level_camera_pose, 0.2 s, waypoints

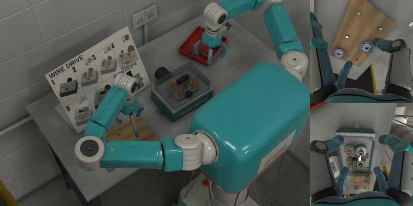R 212 1206 1147, -1 100 0, -12 0 -99, 84, tips 0 -49 123, 49 0 123, 0 48 123, -49 0 123. L -119 1303 894, 0 100 1, 93 0 37, 60, tips 0 36 123, 90 0 114, 0 -37 123, -96 0 109. Base. Camera 1453, -1 80 60, 100 1 0
R553802537499600500488500401084t500500500i500500500m500500500r500500500 L470826474500600501593500537060t500500500i500500500m500500500r500500500 B500500500

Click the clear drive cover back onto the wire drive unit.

R556802538500600500488500401085 Lt500500499i504500496
